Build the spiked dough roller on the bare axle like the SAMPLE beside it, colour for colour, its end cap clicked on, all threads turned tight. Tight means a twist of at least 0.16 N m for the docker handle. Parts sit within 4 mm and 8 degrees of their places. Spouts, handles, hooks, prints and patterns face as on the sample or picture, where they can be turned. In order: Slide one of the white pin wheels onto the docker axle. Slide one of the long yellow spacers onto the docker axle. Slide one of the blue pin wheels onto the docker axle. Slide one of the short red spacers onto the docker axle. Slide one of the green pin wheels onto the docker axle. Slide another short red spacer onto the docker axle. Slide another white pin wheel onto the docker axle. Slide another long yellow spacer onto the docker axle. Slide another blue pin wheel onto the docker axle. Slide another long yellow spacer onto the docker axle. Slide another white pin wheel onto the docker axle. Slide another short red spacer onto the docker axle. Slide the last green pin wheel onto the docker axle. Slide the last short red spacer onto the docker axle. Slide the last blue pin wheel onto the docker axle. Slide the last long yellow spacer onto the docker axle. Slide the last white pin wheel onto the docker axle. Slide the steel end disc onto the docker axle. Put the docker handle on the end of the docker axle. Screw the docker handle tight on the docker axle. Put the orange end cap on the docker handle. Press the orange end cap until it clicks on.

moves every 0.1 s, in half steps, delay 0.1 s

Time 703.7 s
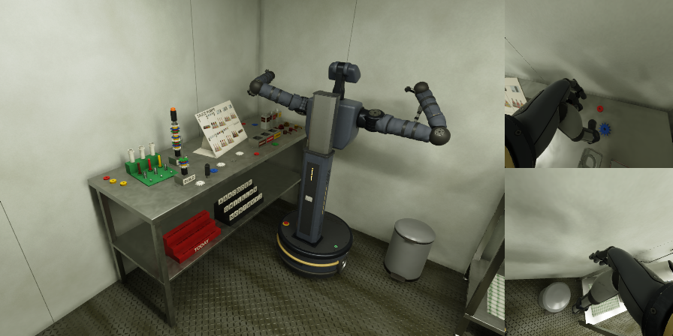C528 R756635673500600500592500538096t515488623i521606624m504606625r487607622l472604602e736631596 L508646838498591542600500505030t516484607i516422607m506457574r490460566l479461560e510606742

L450590533500452500500
L450592533500452502500
L455594530500452502500
L458594527500452500500
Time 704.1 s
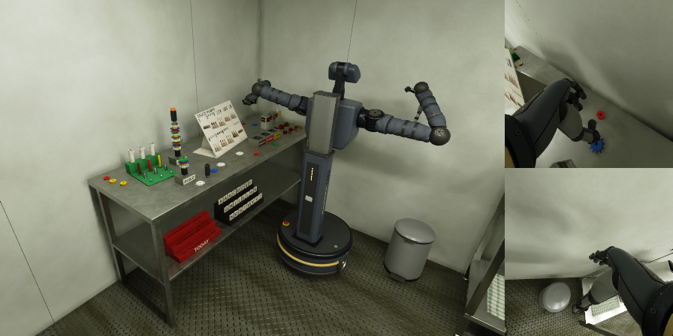C528 R756635673500600500592500538096t515488623i521606624m504606625r487607622l472604602e736631596 L496666845483591538591500541030t516484607i516422607m506457574r490460566l479461560e514615759

L464598522500454500500
L471598515500456502500
L484582506500462502500
L494560499502472500500
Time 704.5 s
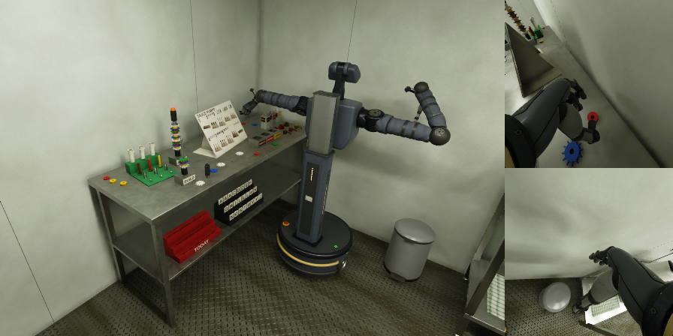C528 R755635673500600500592500538096t515488623i521606624m504606625r487607622l472604602e736631596 L487688850470591529571500571030t516484607i516422607m506457574r490460566l479461560e523631775

L497530497502486500500
L499508498500496500500
hold
hold
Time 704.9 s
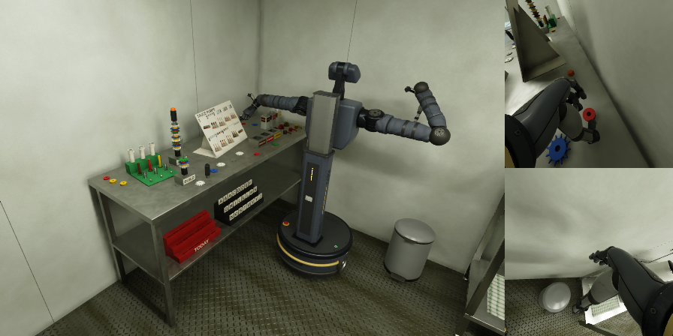C528 R756635673500600500593500538096t515488623i521606624m504606625r487607622l472604602e736631596 L486696849466591525561500580030t516484607i516422607m506457574r490460566l479461560e528638780

hold
hold
L499514496t500497499i500504500
L500532494t500497500i500503500
L500540494t501490498i501510497m500500498r500500498l500499498
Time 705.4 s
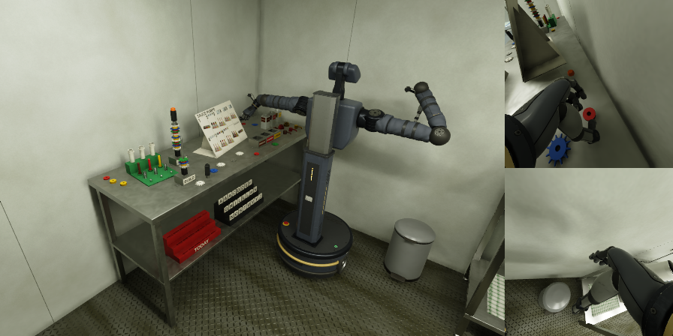C528 R756635673500600500592500538096t515488623i521606624m504606625r487607622l472604602e736631596 L486698849467591526561500579030t516484607i516422607m506457574r490460566l479461560e528638780

L500540494t500498500i500501500m500500501r500500499l501500500
L499532496t501493498i501507498m500500499r500500498l501500499
L500522498t500503501i499496502m500500501r500500501l500500501
L502510500l500500501
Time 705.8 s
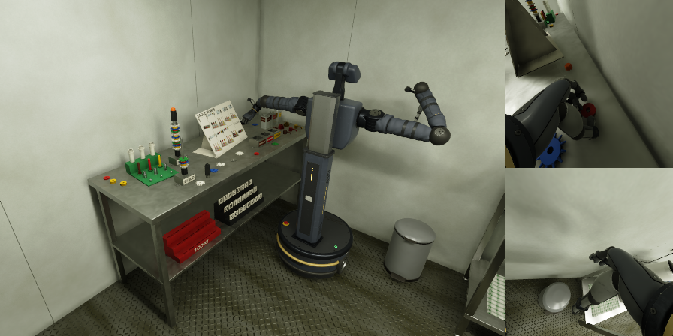C528 R755635673500600500592500538096t515488623i521606624m504606625r487607622l472604602e736631596 L486706848467591526561500579020t516478606i517428606m506457574r490460565l479461559e529640780

hold
L500502500t500503500
Lt500503500
hold
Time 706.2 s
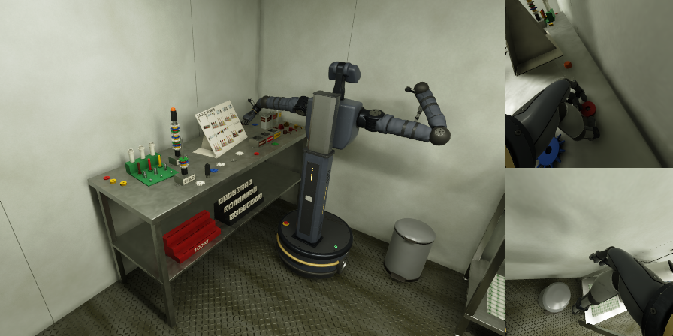C528 R756635673500600500592500538096t515488623i521606624m504606625r487607622l472604602e736631596 L486707848467591526561500579024t517480606i516426607m506457574r490460566l479461560e529641781

hold
Lt500498500i501504500
Lt501489500
Li501505500
Li500504500
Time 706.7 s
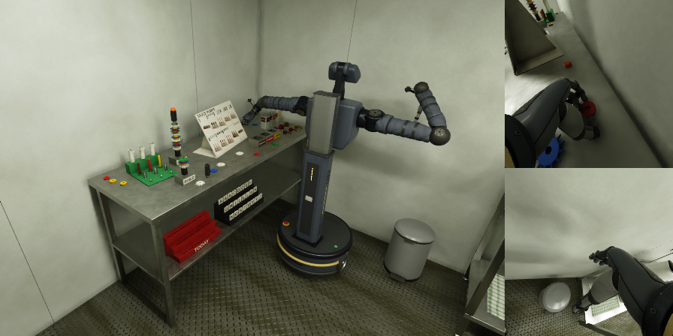C528 R756635673500600500593500538096t515488623i521606624m504606625r487607622l472604602e736631596 L486707848467591526561500579018t518476606i517429607m506457574r490460566l479461560e529641781

Lt500499500i500502500
Lt499498498i501508497m500500499r500500499l500500499
Lt500489495i503516493m500500497r500500497l500500497
Lt500484493i503518491l501500497
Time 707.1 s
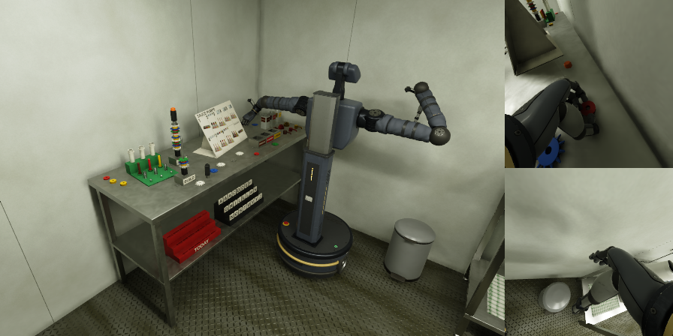C528 R756635673500600500593500538096t515488623i521606624m504606625r487607622l472604602e736631596 L486707848467591526561500579015t518474606i517432607m506457573r490460565l479461559e529641781

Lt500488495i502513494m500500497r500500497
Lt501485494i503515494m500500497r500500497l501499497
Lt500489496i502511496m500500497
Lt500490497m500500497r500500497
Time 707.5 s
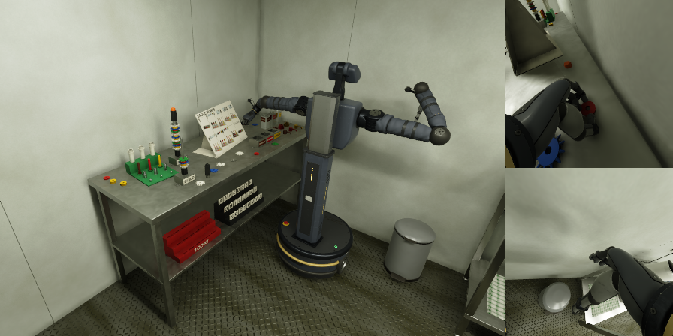C528 R756635673500600500592500538096t515488623i521606624m504606625r487607622l472604602e736631596 L486707848467591526561500579014t518474606i518432607m506457569r490460562l479460555e529641780

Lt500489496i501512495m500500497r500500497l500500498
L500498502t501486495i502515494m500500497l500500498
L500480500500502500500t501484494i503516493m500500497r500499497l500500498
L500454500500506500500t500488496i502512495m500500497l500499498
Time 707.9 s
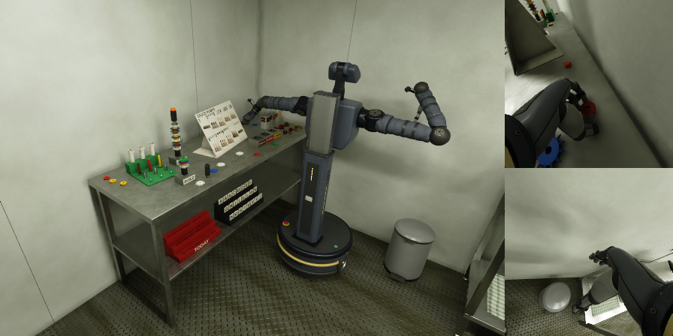C528 R756635673500600500592500538096t515488623i521606624m504606625r487607622l472604602e736631596 L486707848467591526561500579014t518474606i517433608m506456566r490460558l479460553e529641781

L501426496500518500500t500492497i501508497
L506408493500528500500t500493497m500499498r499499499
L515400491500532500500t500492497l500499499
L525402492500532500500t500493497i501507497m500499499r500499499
